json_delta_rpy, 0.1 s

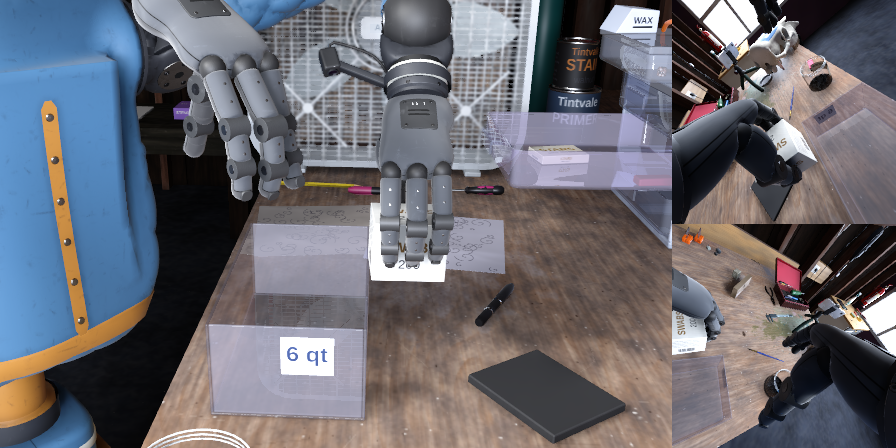R 491 69 272, 0 0 -100, 100 0 0, 96, tips 17 -13 122, 29 106 124, 6 107 125, -18 107 121. L 508 243 163, 0 0 -100, -74 68 0, 55, tips 16 -10 124, 27 -81 125, 6 -81 125, -16 -81 121. Camera 964 -249 437, -69 62 -36, 67 75 1

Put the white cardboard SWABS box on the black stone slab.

{"left": {"position": {"x": 17.7, "y": 12.5, "z": -2.6}, "grip": 0.41}}
